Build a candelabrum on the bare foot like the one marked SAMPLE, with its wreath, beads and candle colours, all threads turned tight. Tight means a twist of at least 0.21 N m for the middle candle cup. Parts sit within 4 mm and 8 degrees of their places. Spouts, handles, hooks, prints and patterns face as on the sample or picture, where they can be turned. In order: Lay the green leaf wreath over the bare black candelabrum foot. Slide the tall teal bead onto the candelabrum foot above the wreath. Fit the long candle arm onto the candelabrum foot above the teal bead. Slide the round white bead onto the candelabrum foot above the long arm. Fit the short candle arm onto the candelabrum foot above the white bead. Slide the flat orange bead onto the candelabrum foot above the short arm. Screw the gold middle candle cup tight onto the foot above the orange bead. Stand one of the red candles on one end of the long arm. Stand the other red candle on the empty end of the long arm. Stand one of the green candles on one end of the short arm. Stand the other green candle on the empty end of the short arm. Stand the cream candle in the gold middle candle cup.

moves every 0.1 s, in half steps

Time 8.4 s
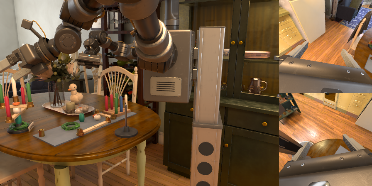C514 R436550543499560420402483489110e473529638 L400530420413549496508521597110e494472371

B500500415
B500500418
B500500421
B500500424
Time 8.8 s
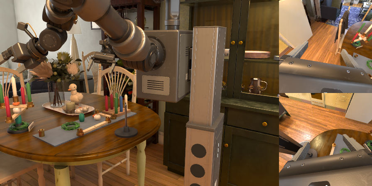C514 R447550568480560423402483513110e507529652 L383530457414549517531521593110e462472387

B500500427
B500500431
B500500436
B500500440
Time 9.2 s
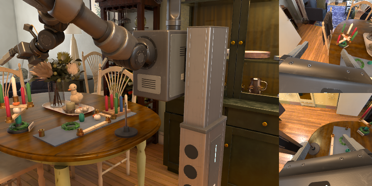C514 R461550587465560428407483532110e537529657 L376530491420549534549521585110e439471407

B500500444
L501500497 B500500449
B500500455
R499500498 B500500461
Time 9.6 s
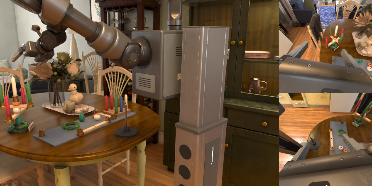C514 R473550598455560434412483545110e560529657 L375530516425549545560521577110e425472425

B500500466
B500500472
L501500497 B500500479
B500500485
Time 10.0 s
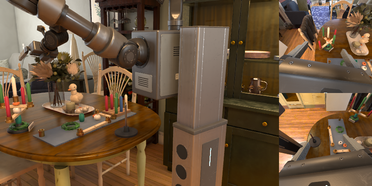C514 R480550604450560438416483552110e572529655 L376530529429549551566521572110e418472435

R499498498 L500500496 B500500492
hold
hold
hold
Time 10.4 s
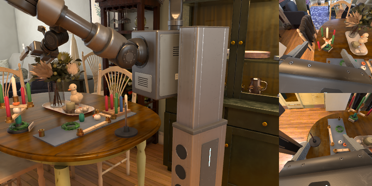C514 R480550604449560438417483552110e574528655 L376531530429549552567521571110e417472436

hold
hold
L485488497500500500460
L465478493500502500460
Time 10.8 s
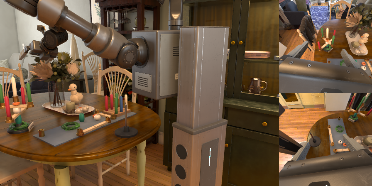C514 R480550604449560438416483552110e574528655 L374529529429549552567521571104e417473436

L447476494497508499460
L446488501494516497460
L477524517493526495460
L518562534490534494471
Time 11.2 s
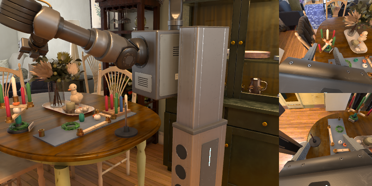C514 R480550604449560438416483552110e574528655 L368530531438553558576522561047e415486429

L548588545487538493500
L554592546487538493500
L554596546489538492500
L549594547489538492500
